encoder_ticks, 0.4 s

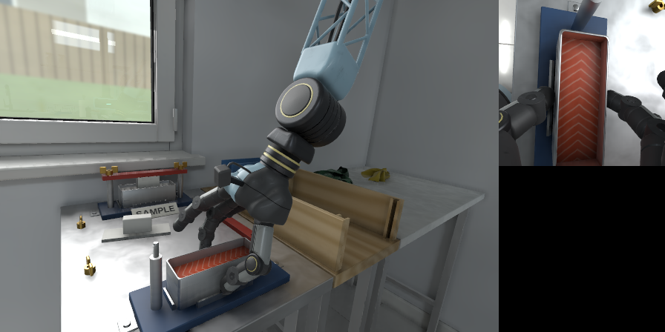R joints 34 49 34 136 6 -17 -3, 579 69 906, 34 32 -88, 91 -33 23, 55, tips 0 -44 175, 30 95 176, 0 34 178, -30 95 176. Torso joints 631. Camera 345 354 1147, 53 -82 -21, -83 -56 7
2431,2611,2431,3595,2117,1859,2015,55,0,-44,175,30,95,176,0,34,178,-30,95,176,631

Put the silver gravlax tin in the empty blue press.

2436,2589,2440,3601,2122,1872,2020,73,0,-54,175,30,109,168,0,48,177,-30,110,168,631
